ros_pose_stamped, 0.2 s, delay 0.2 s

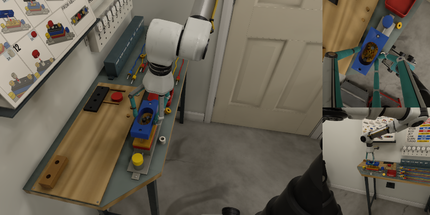R 454 -162 108, 13 0 -99, -99 1 -13, 37, tips 0 -59 199, 7 4 200, -6 4 200. Base. Camera 314 303 663, 17 -67 -72, -98 -21 -3
pose: {position: {x: 0.4543, y: -0.1616, z: 0.1083}, orientation: {x: -0.701, y: 0.711, z: -0.044, w: 0.048}}
gripper: {position: 0.0373}
thumb: {thumb_x: 0.0000, thumb_y: -0.0594, thumb_z: 0.1994}
index: {index_x: 0.0070, index_y: 0.0043, index_z: 0.1999}
middle: {middle_x: -0.0061, middle_y: 0.0044, middle_z: 0.1996}
base: {forward: 0.0000, left: 0.0000, turn_left: 0.000}

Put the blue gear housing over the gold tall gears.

pose: {position: {x: 0.4546, y: -0.1619, z: 0.1019}, orientation: {x: -0.701, y: 0.710, z: -0.044, w: 0.048}}
gripper: {position: 0.0226}
thumb: {thumb_x: 0.0000, thumb_y: -0.0314, thumb_z: 0.1978}
index: {index_x: 0.0031, index_y: -0.0145, index_z: 0.1946}
middle: {middle_x: -0.0021, middle_y: -0.0141, middle_z: 0.1943}
